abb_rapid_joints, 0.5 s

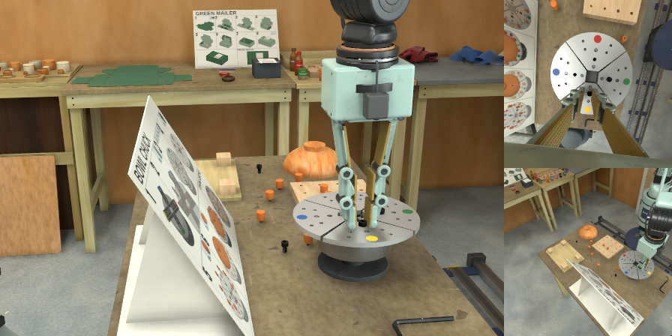R joints -26 46 76 0 59 117, 848 405 120, -2 -1 -100, -100 1 2, 20. Torso joints 30. Base. Camera 1117 1251 507, -10 -94 -34, -99 11 -1
MoveAbsJ [-26.4,46.4,76.2,-0.3,58.9,116.9], vmax, fine, tool0;
g_MoveTo 20.1;
Set_torso [30.4];
Set_base [0.0,0.0,0.0];

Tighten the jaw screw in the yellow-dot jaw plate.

MoveAbsJ [-27.1,45.7,77.8,0.1,56.8,105.5], vmax, fine, tool0;
g_MoveTo 18.1;
Set_base [0.0,0.1,0.0];
